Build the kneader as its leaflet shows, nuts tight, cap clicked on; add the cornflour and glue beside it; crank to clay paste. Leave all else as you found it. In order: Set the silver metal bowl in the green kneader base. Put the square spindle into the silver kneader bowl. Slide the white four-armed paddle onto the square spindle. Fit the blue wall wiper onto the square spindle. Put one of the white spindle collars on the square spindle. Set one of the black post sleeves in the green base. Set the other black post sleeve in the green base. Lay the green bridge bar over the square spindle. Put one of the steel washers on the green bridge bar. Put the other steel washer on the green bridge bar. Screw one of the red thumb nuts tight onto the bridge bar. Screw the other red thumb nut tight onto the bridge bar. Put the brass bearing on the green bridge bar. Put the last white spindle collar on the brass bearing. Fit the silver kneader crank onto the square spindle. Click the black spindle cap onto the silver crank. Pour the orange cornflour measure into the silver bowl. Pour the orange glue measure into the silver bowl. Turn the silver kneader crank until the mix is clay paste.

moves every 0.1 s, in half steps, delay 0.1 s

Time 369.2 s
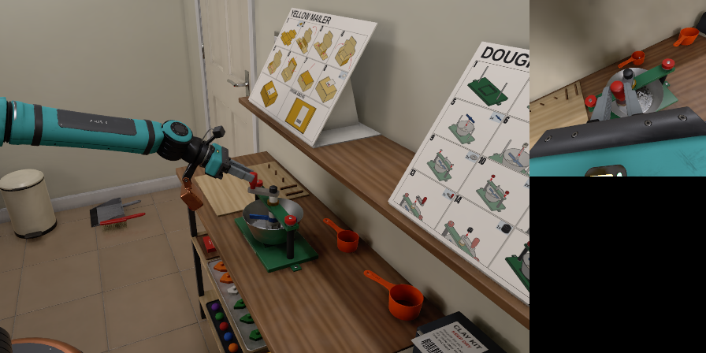C526 R493634516585551510512500401023

R628498538
R633496501
R622496458
R603494424
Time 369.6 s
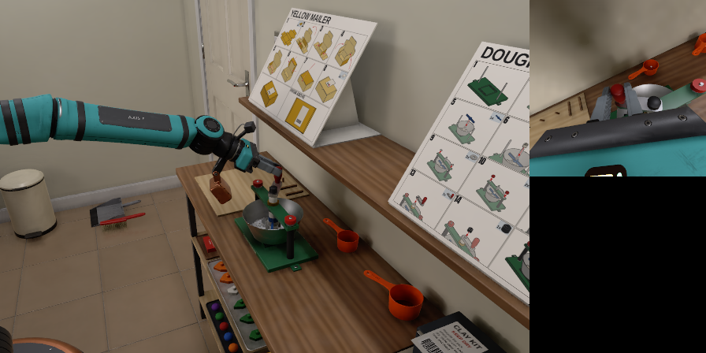C526 R514635519585552510512500401023

R566492393
R528494375
R480494373
R437496386
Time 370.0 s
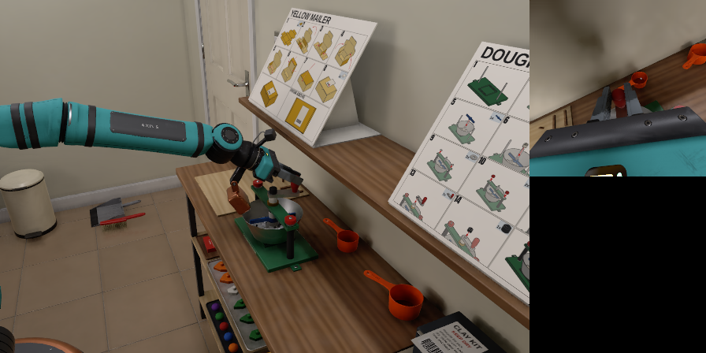C526 R522634502585551512513501401023

R399496415
R376500448
R366500489
R370500525
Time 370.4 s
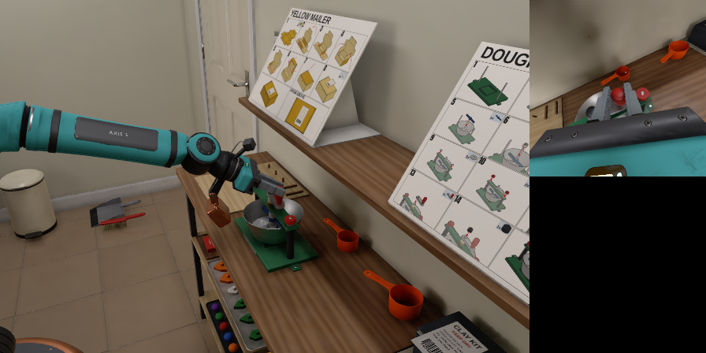C526 R504634490586550511513501401023

R390500565
R417498597
R459498619
R501498629
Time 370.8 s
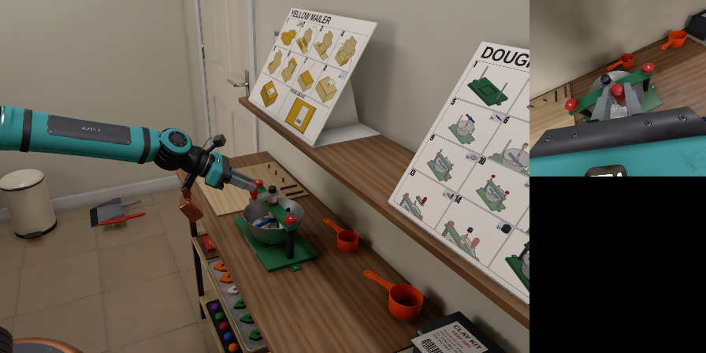C526 R489634502585551510511499401023

R550500618
R588500598
R616500561
R631498525
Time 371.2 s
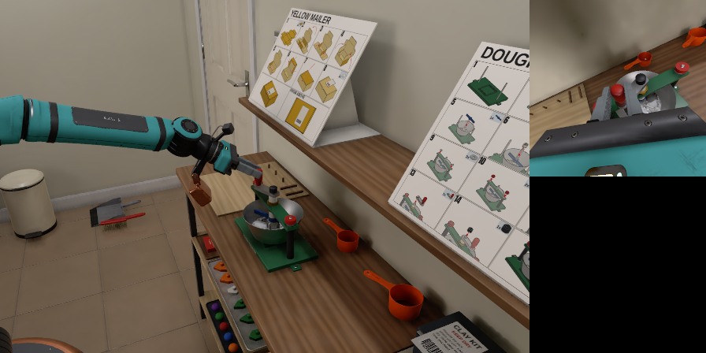C526 R499634520585552510512500401023

R629496483
R617496446
R588494409
R555494382
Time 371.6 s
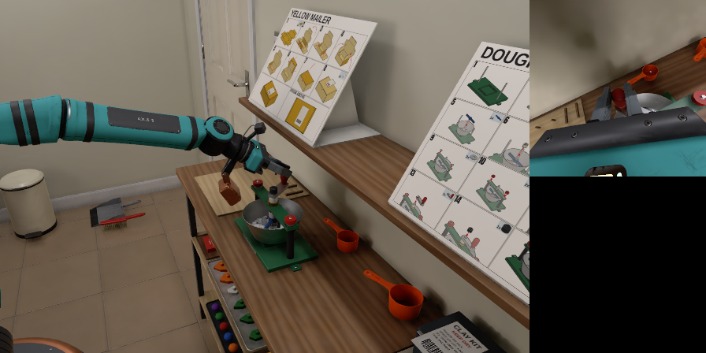C526 R519634515585551511513501401023

R507496371
R463496373
R419498395
R388498425
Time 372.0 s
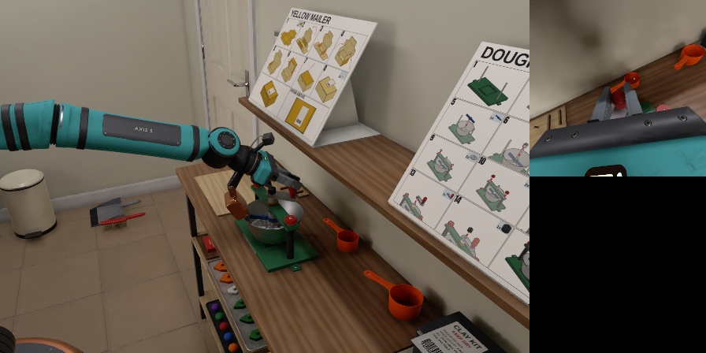C526 R518634495586550512513501401023

R370500463
R365500499
R376500542
R397498576
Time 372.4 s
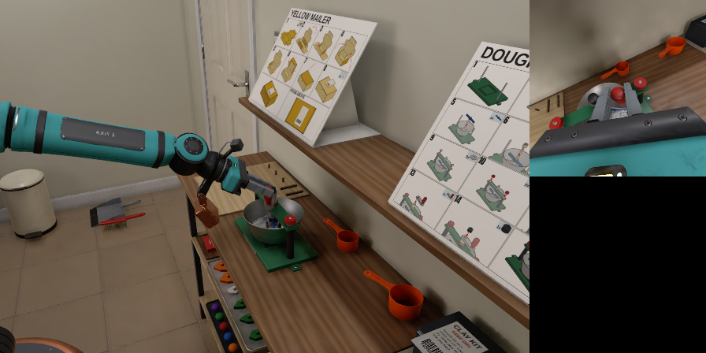C526 R497634492586551511512500401023

R432498607
R472498625
R520498625
R563500614
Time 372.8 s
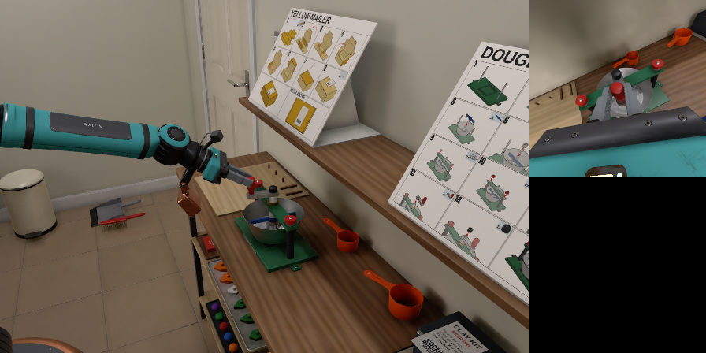C526 R489634510585551510512500401023

R601500583
R623498550
R634496509
R628496471
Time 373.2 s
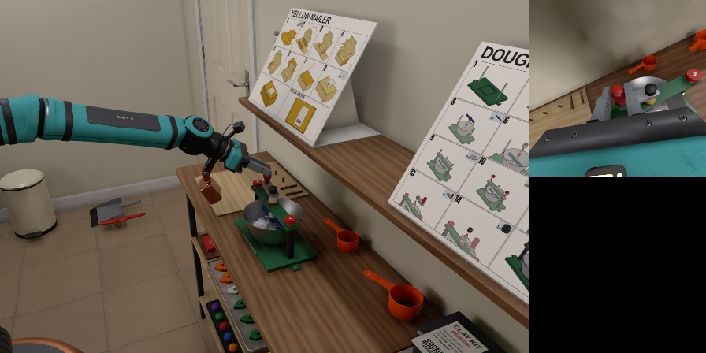C526 R507634521585552511512500401023

R606496431
R579494400
R536494376
R495496368
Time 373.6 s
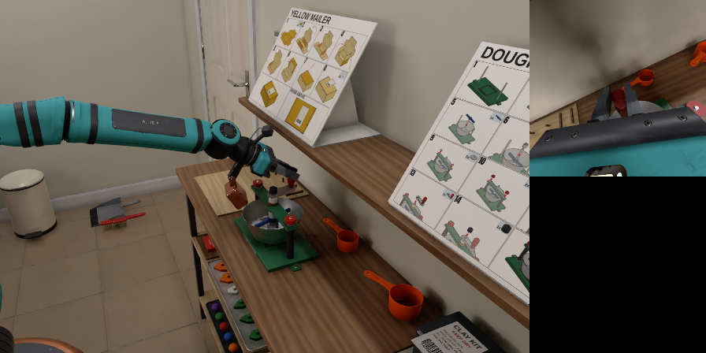C526 R522634509585551512513501401023

R446496381
R408498404
R380498439
R367498475
